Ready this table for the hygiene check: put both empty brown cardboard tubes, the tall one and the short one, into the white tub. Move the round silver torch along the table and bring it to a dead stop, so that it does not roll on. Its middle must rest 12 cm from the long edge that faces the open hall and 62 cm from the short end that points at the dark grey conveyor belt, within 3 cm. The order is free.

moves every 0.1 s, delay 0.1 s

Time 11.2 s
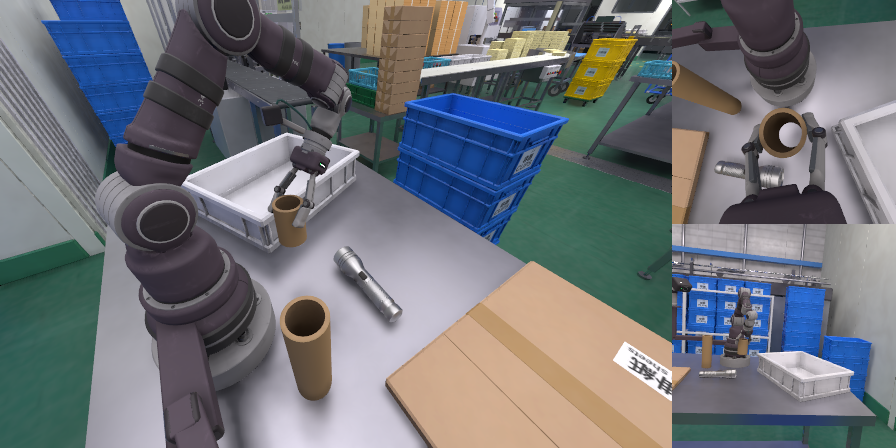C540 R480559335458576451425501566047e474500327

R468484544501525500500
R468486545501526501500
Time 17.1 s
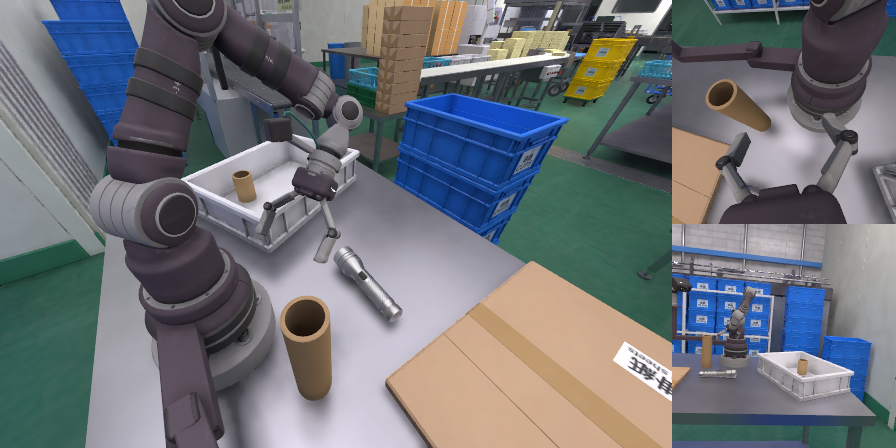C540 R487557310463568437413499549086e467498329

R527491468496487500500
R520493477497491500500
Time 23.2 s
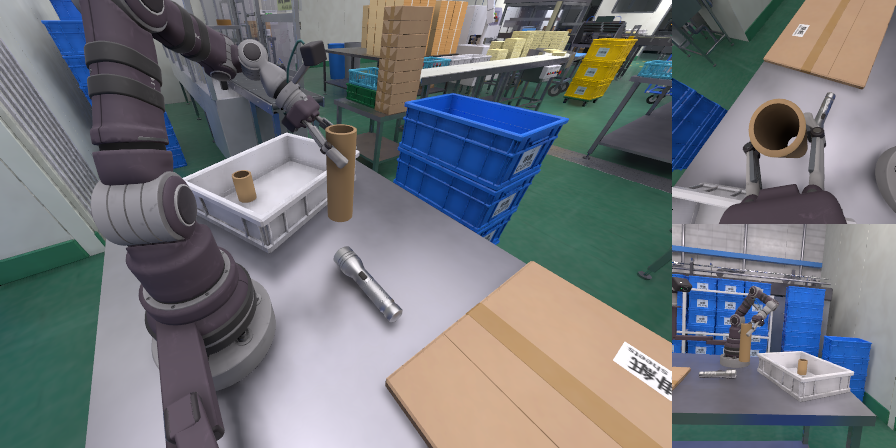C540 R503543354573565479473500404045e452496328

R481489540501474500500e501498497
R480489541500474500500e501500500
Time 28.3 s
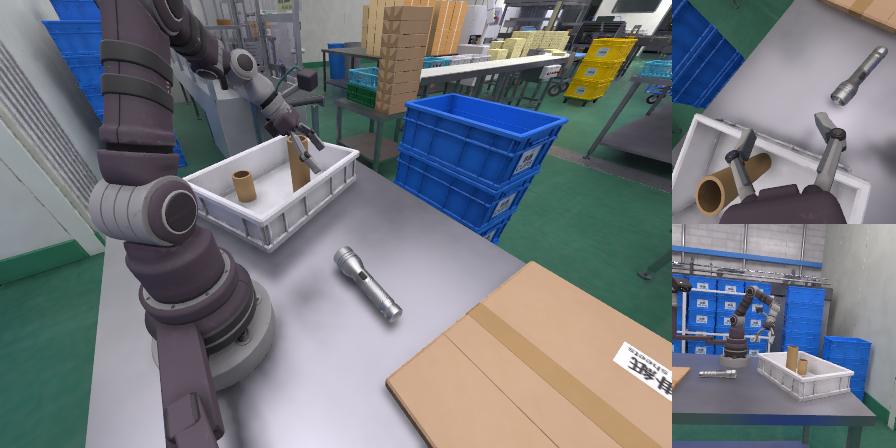C540 R493553368560580504494510401074e458496328

R521516467495524500500
R520516467495524499500
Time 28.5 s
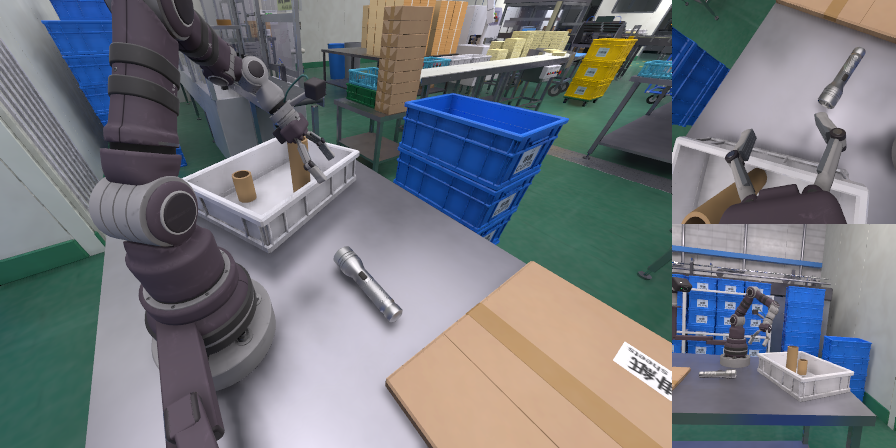C540 R497556361559580490477505403074e460497330

R519517466495524499500
R519518466494524498500
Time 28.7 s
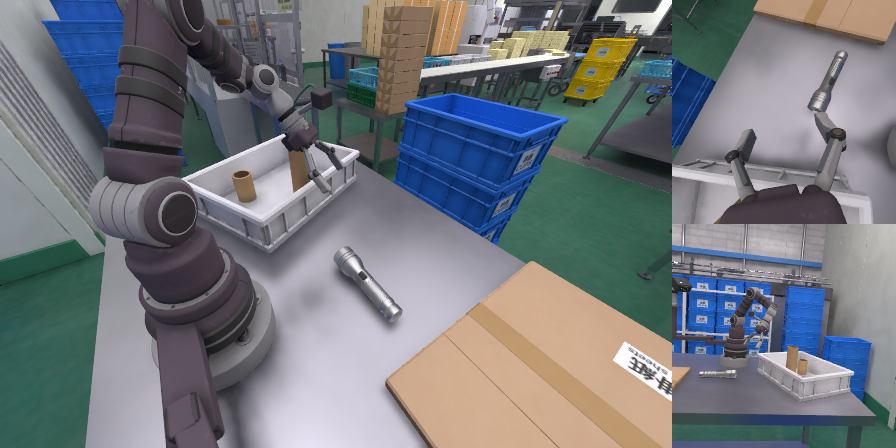C540 R500558357558580483467504406074e461498331

R519518465494524497500
R518519465494524497500e519514510
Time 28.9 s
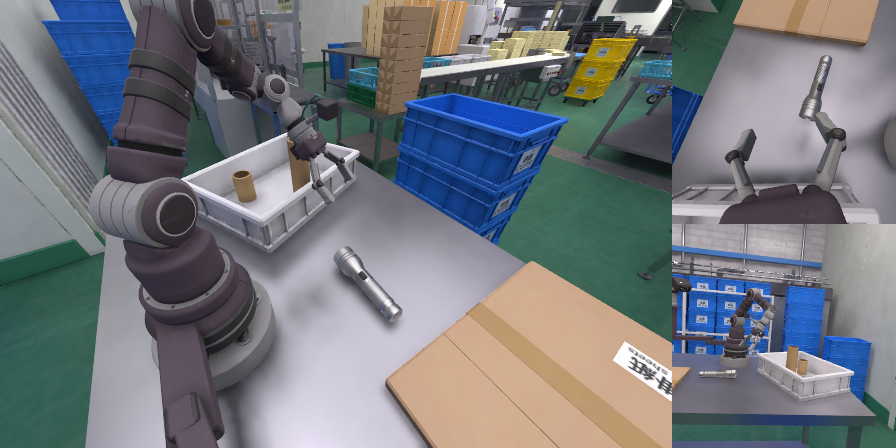C540 R503561352556579473455501411074e463499332

R518520464495524496500
R516521463495524496500
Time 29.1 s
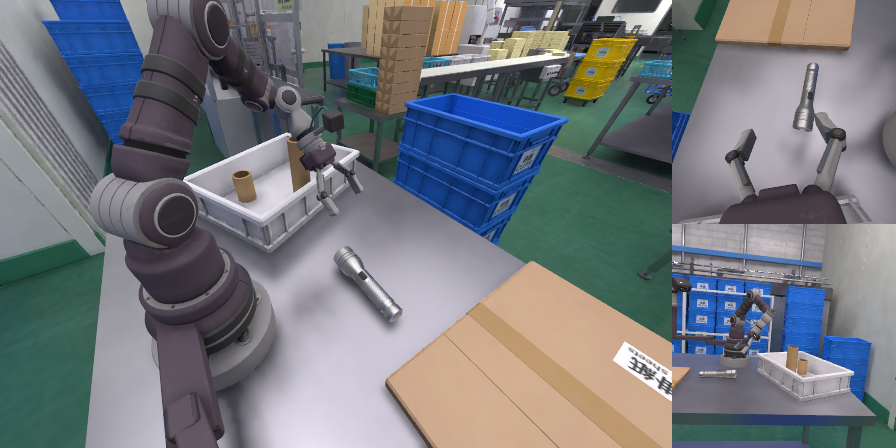C540 R506564346553577463443499418074e465502334

R515522464496523496500
R512522466497521496500
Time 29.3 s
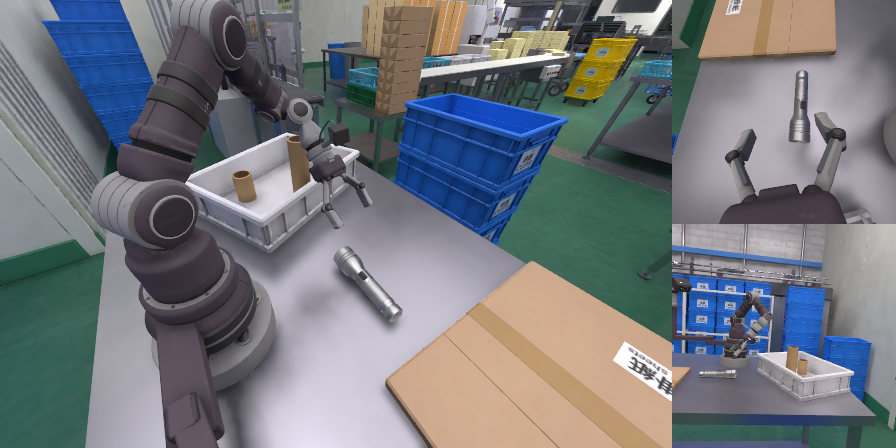C540 R509568340549574454433499426074e469504335

R510520471498517497500
R507518476498514497500
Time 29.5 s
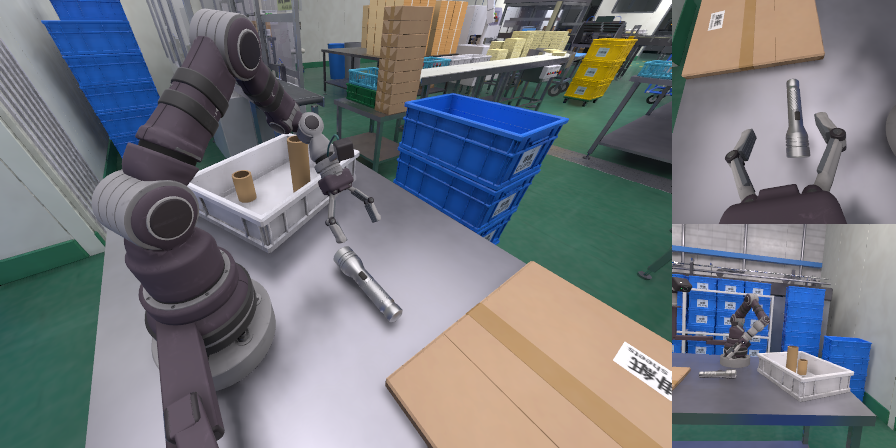C540 R511571335544572447424499435074e472507336

R504514483499510498500
R502510489500507499500
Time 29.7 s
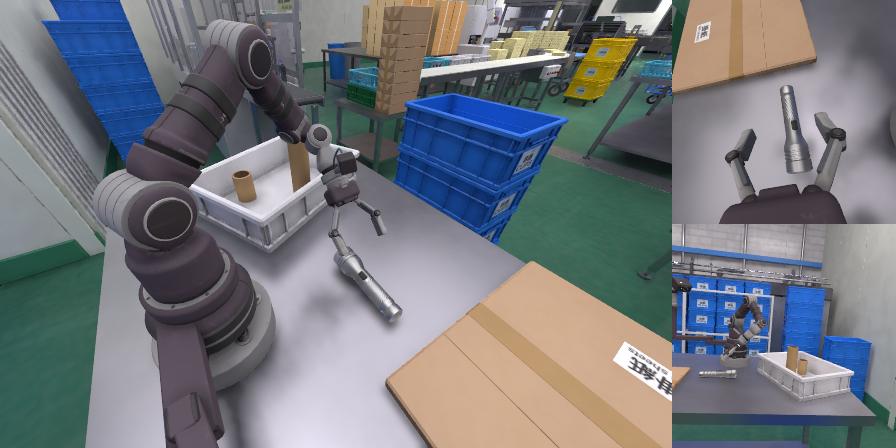C540 R513574330541571443419499442074e475509337

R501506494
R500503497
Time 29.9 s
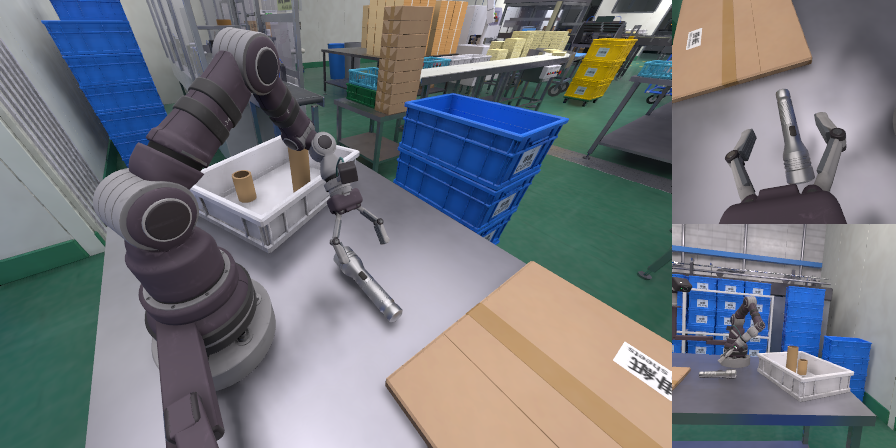C540 R513576328538571440416500446074e476510337

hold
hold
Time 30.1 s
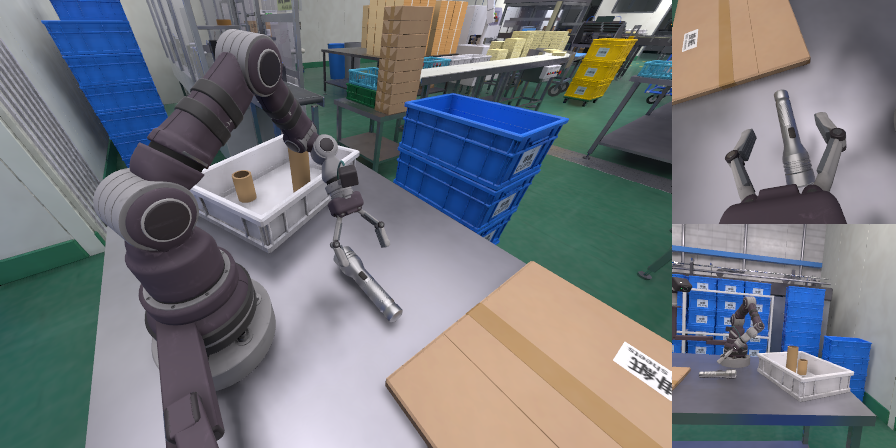C540 R513577327538571440415500447074e476510337

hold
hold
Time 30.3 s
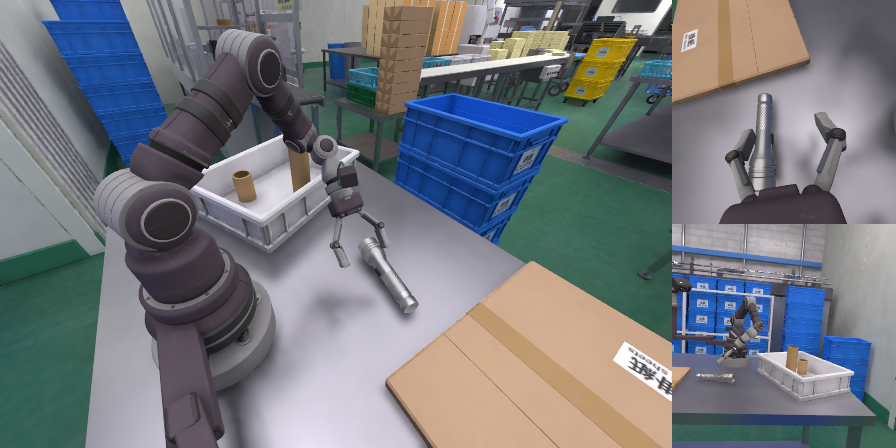C540 R513577327538571440415500447074e476510337

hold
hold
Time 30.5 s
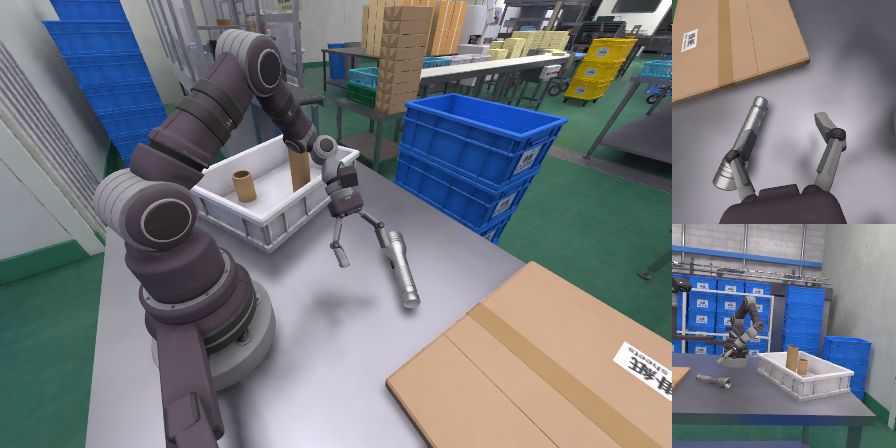C540 R513577327538571440415500447074e476510337

R502506498
R504514495500499500500
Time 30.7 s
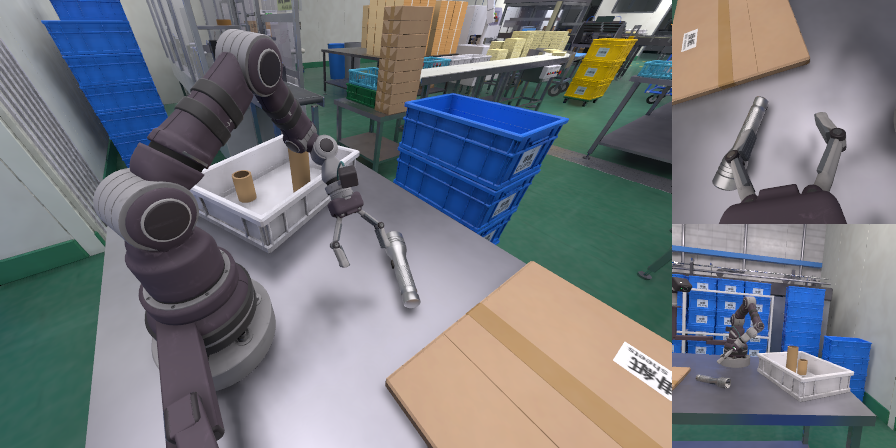C540 R513577327538571440415500447074e476510337

R508526491500498500500
R510535488500497500484
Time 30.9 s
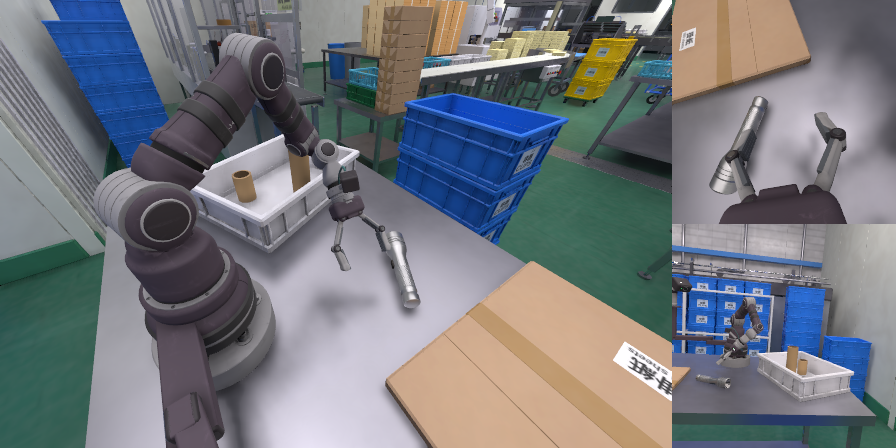C540 R514580326538571440415500447074e477511337

R511537487
R509533487
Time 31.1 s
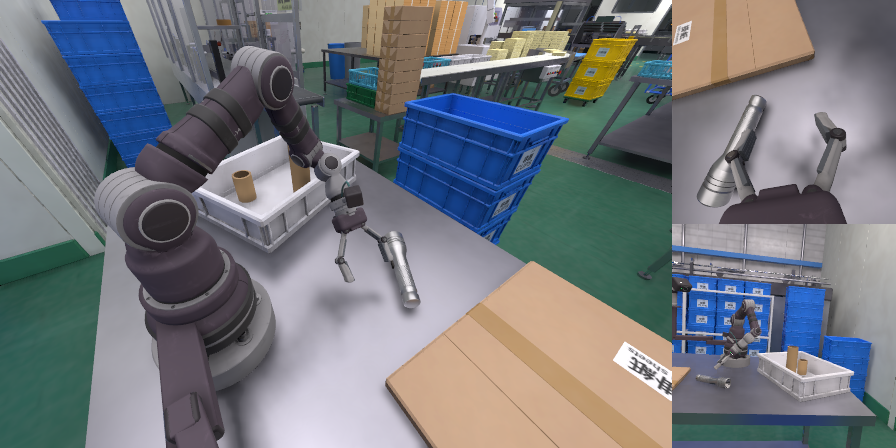C540 R516586324539571441416500445074e479514337

R506525491
R504517494
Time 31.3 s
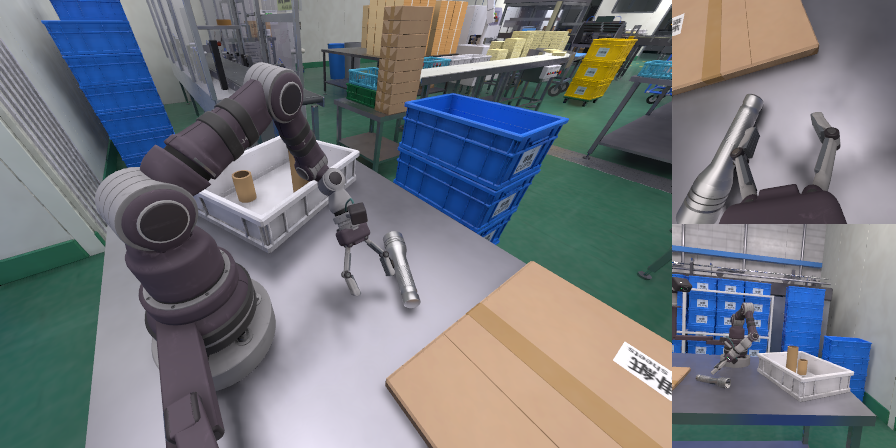C540 R517591322539570441417500445062e482518338

R502509497
hold
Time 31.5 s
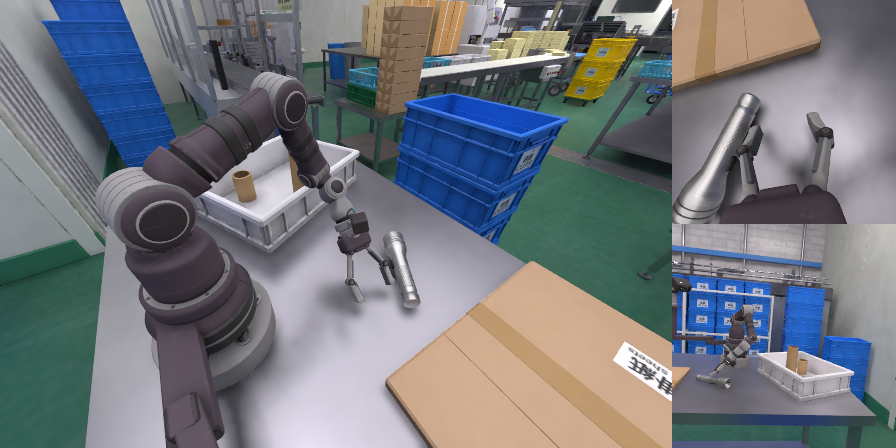C540 R518594321539571441417500445058e483520338

hold
hold
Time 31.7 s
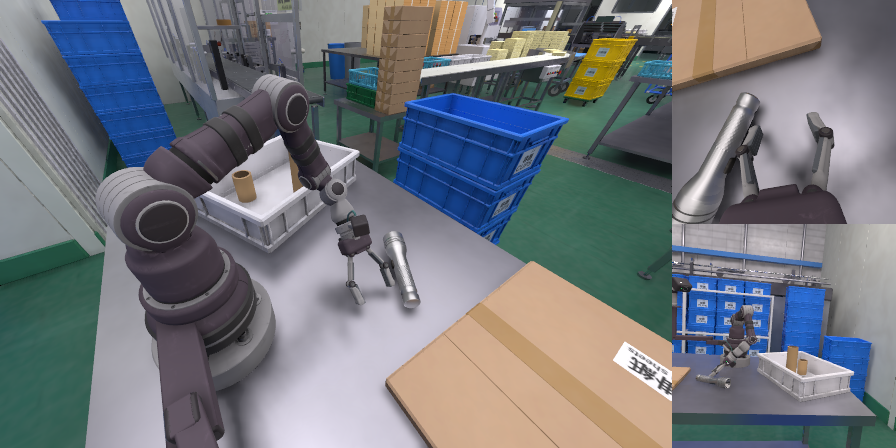C540 R518594321539571441417500445058e483521338

R499495501
R498489503500501500500
R498479506502506499500
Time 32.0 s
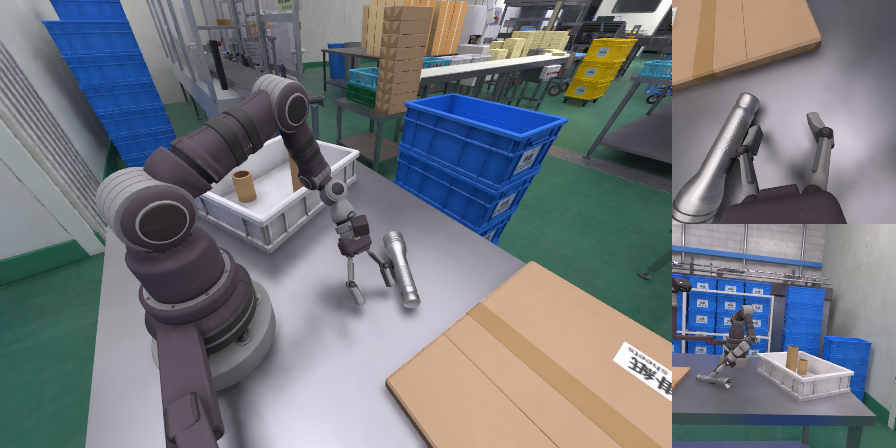C540 R518594321539571441417500445058e483521338

R500471508503511497510
R506469510504516495500
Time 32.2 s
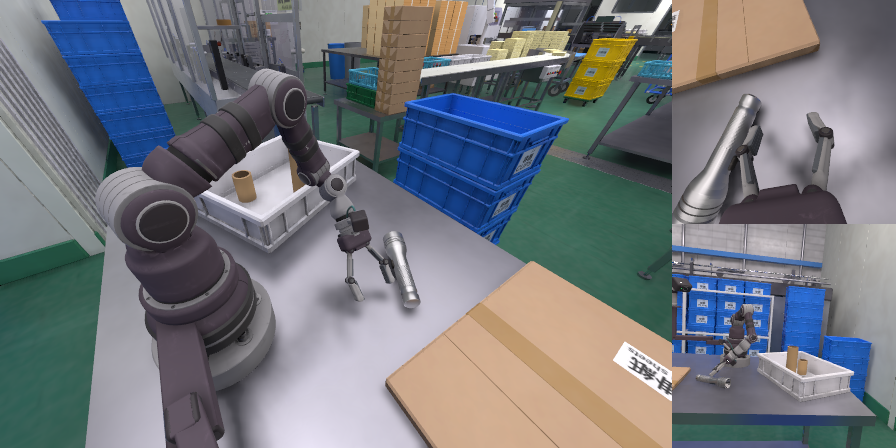C540 R518591322538571441416501446058e482519338

R513471511504520494500
R520478512505522493500
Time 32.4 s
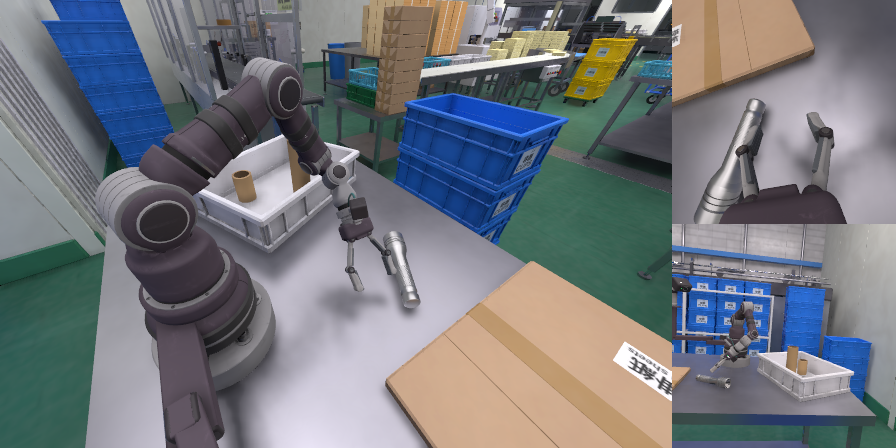C540 R518586323535571440412504453058e481516337

R525485512505522492500
R527497510505522492500
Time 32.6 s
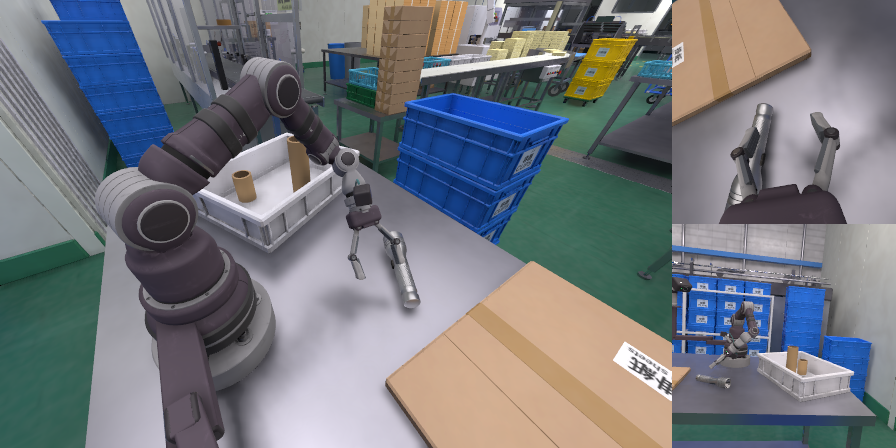C540 R521582325530572437407508464068e481517338

R527507509504521492500
R524518509504518493500
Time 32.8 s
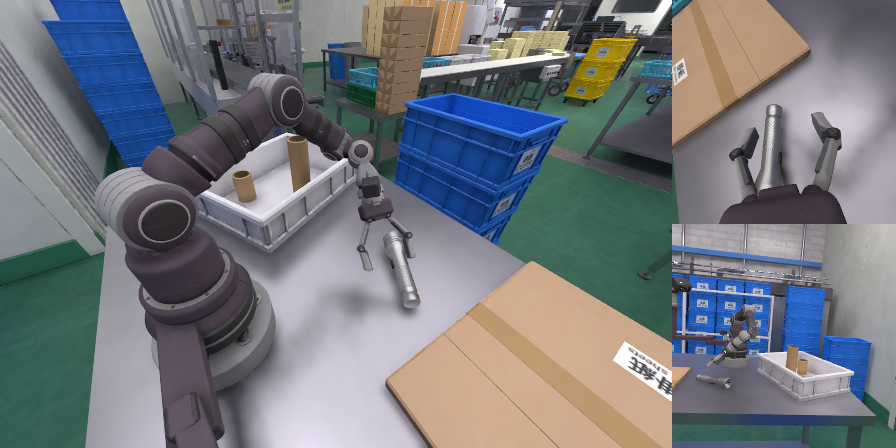C540 R525580327525572436404513477068e482522339

R520525508503513493500
R513528506501508496500
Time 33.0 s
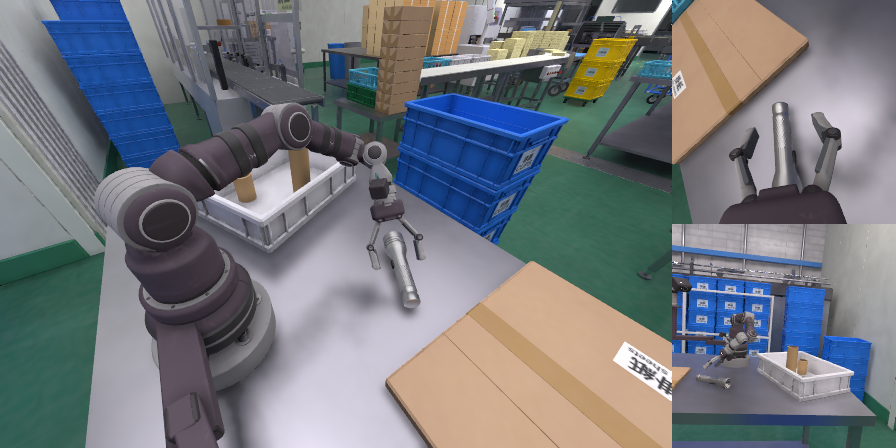C540 R529583328520573434402517489068e484532341

R509527503
R505522501
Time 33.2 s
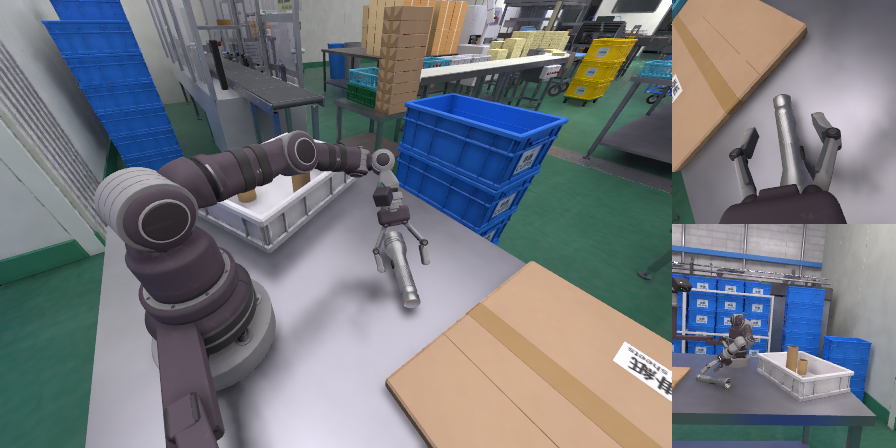C540 R532587329519573434402520495068e486541340

R504515500
R502509500
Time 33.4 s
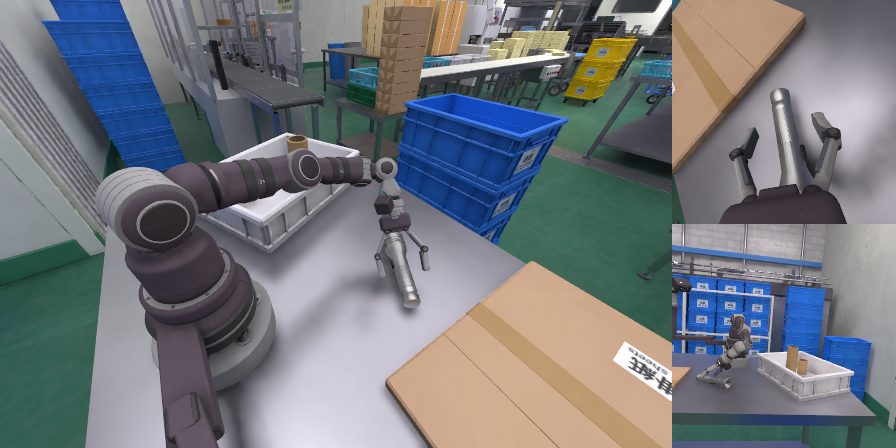C540 R533591329518572433402520496068e487546338

hold
hold
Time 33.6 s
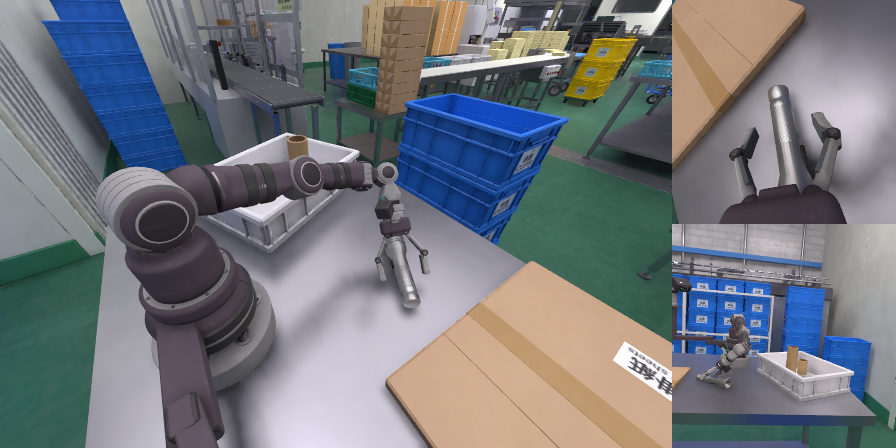C540 R533593329518572433402520496068e487547337

hold
hold
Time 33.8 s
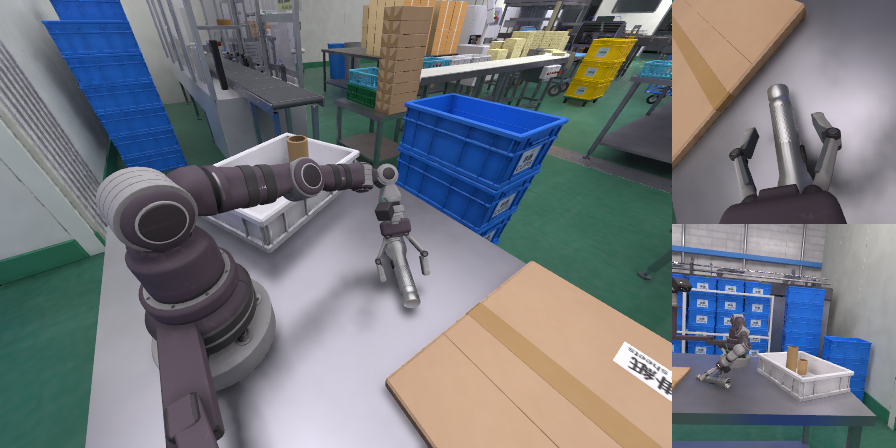C540 R533593329518573434402521496068e487547336

R500500500500500500460
R500500500500500500460
R500500500500500500460
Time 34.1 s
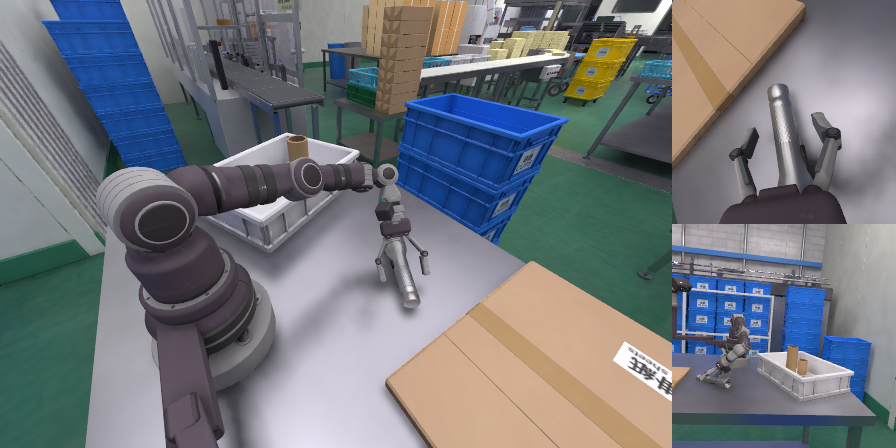C540 R533593329518573434402521496067e487547337

R500500500500500500460
R500500500500500500460
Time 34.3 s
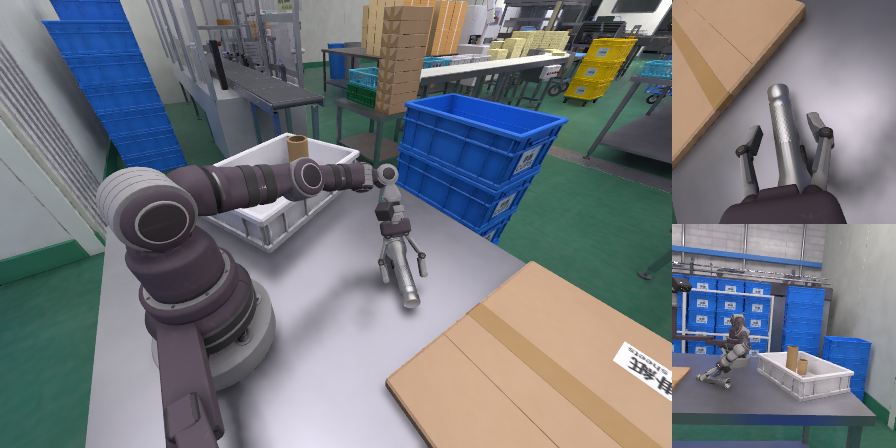C540 R533593329518573434402520496054e487547337

hold
hold
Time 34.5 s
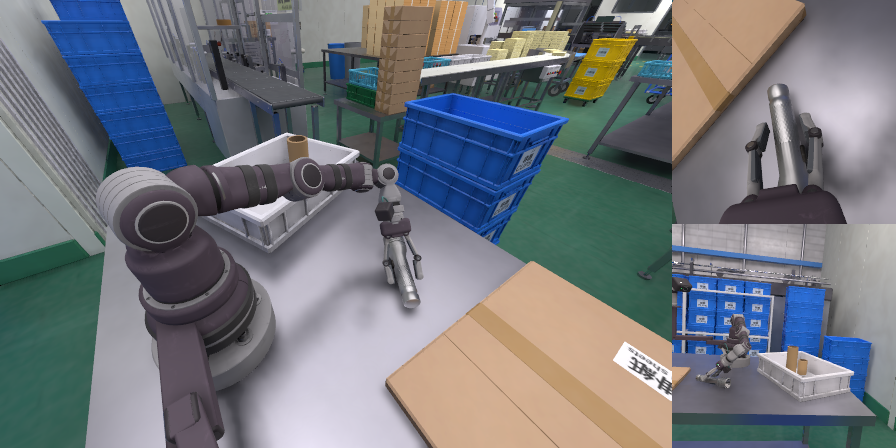C540 R533593329518573434402521496036e487547337

hold
hold
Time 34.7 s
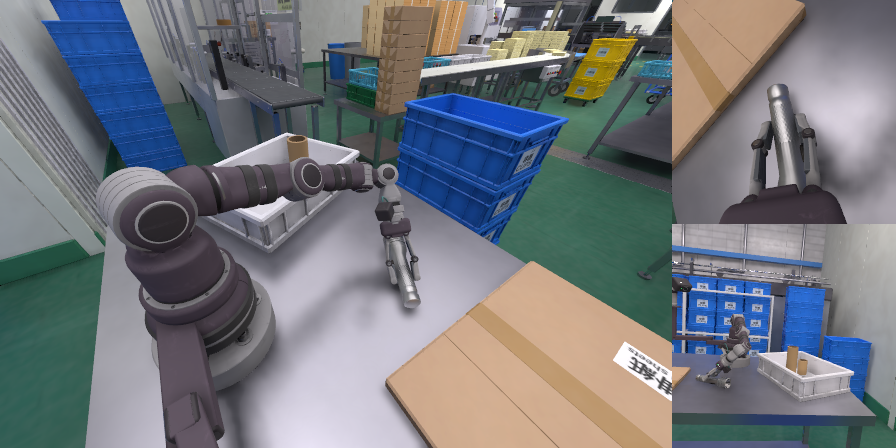C540 R533593329518573434402521496029e487547337

hold
hold
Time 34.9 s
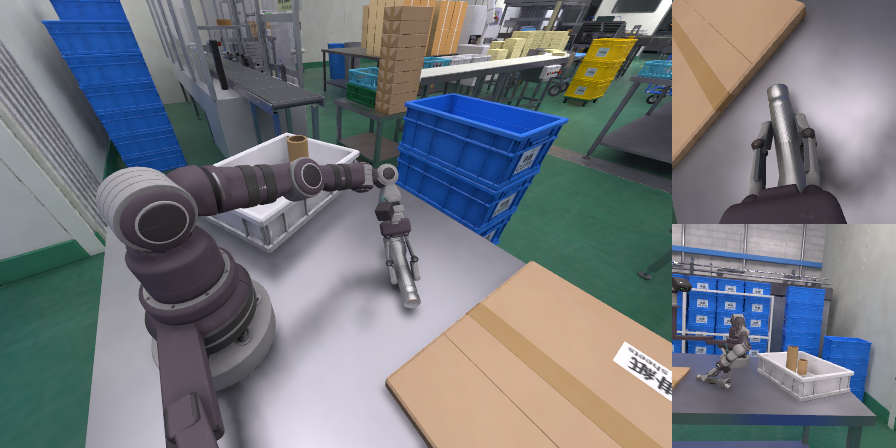C540 R533593329518573434402521496029e487547337

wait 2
Re499494503
hold
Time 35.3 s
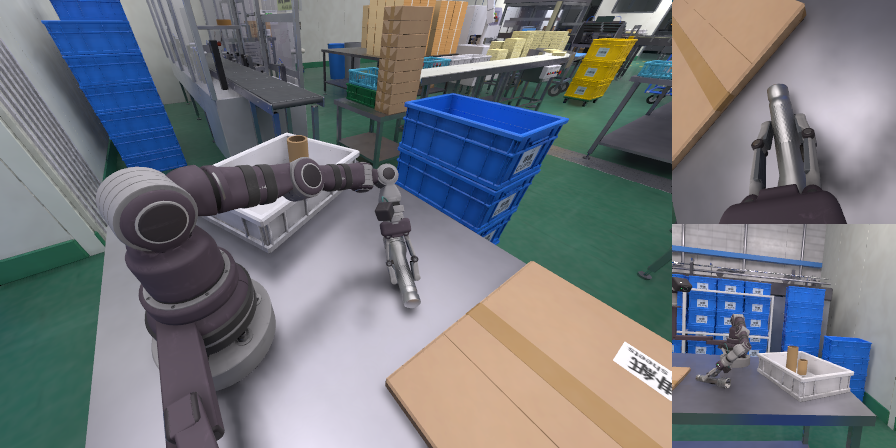C540 R533593329518573434402521496029e487547337

Re498487505
R501496501
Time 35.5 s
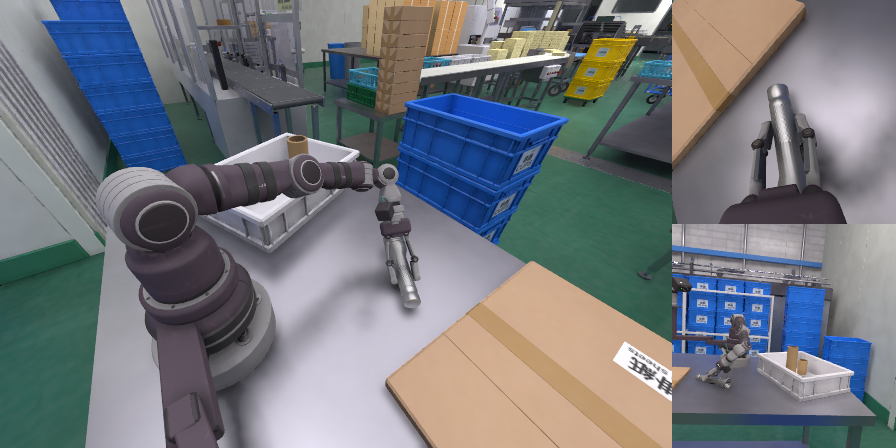C540 R533593329518572434402521496029e487546337

R503491502
R507488504501497500500
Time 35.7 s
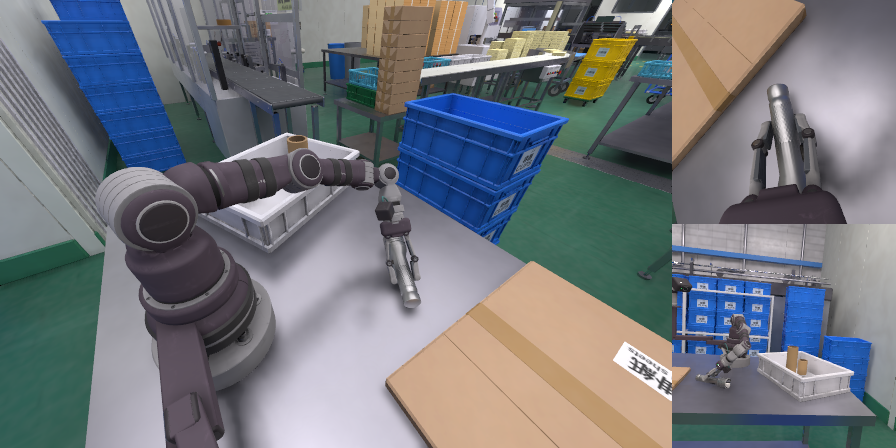C540 R533593329518572433402520496029e487544338

R512490507501493500500
R516493509500487500500
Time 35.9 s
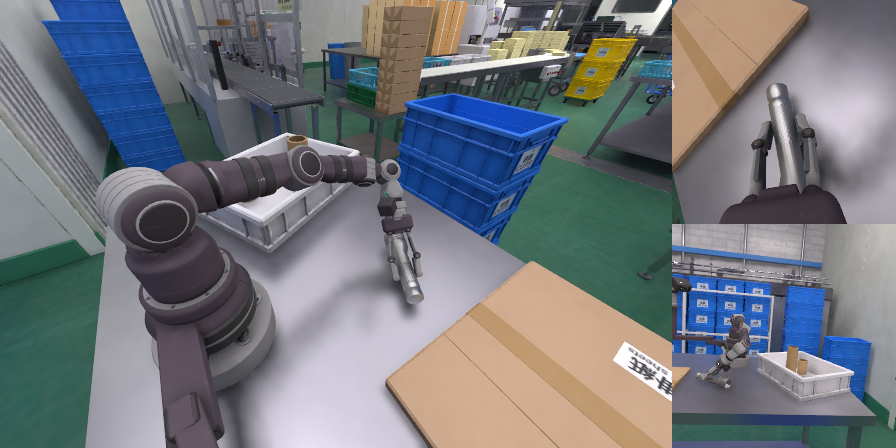C540 R534591330519573434402520494029e487543338

R518497510500481500500
R519499511500477499500
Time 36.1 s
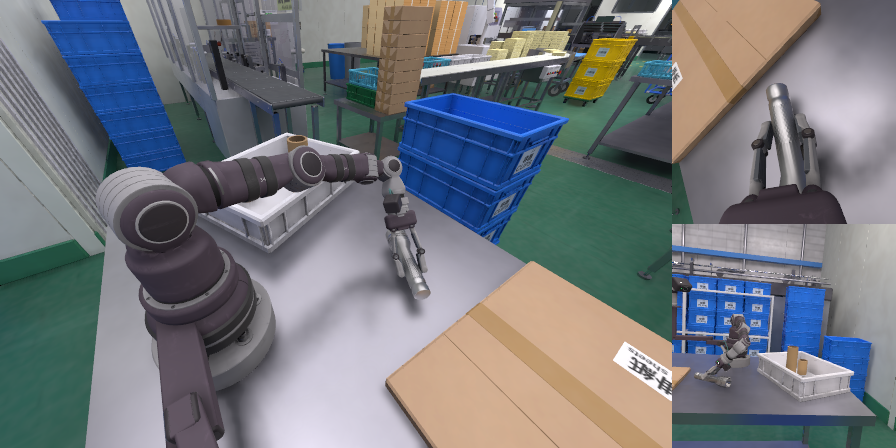C540 R537590332524573435403520487029e488543337

R518501511500475499500
R518501511500474499500
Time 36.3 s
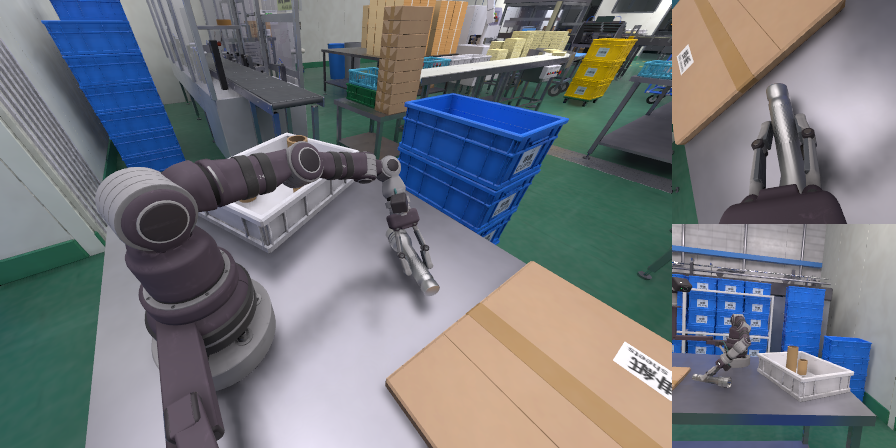C540 R540590333532573439405521475029e487542338

R517501510500474500500
R516501510501474500500
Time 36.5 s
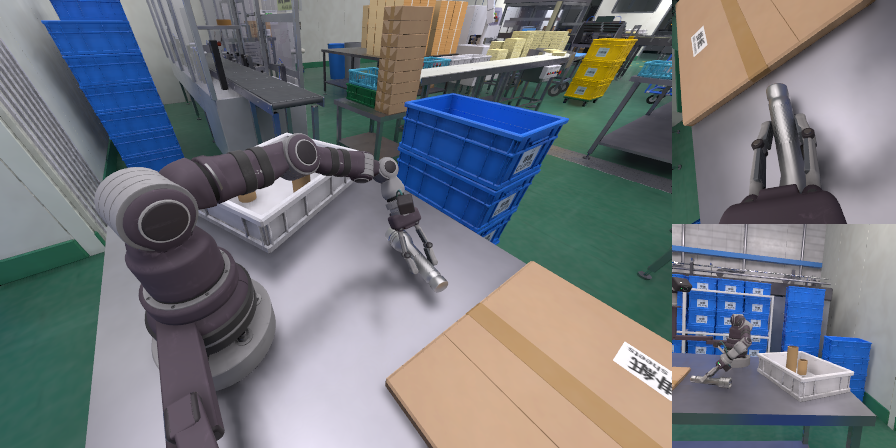C540 R544590335542572446411521459029e485538340

R516501510501474500500
R516501511501474500500
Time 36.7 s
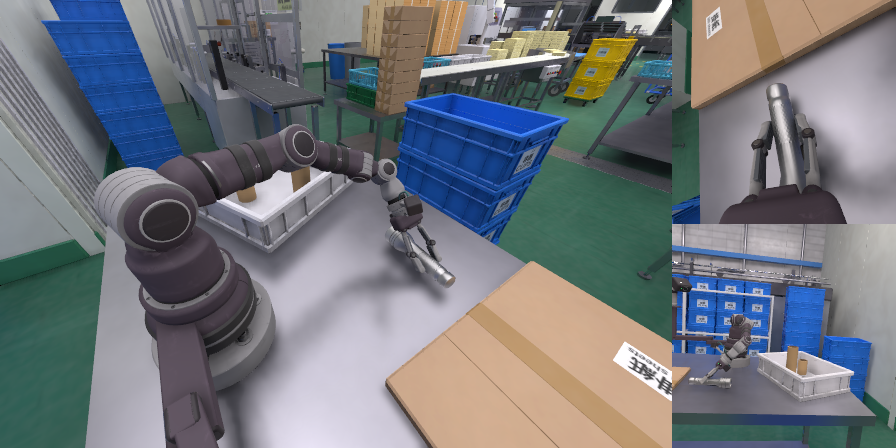C540 R546591337550573452418521446029e485535340

R516500511500474500500
R516500511500475500500
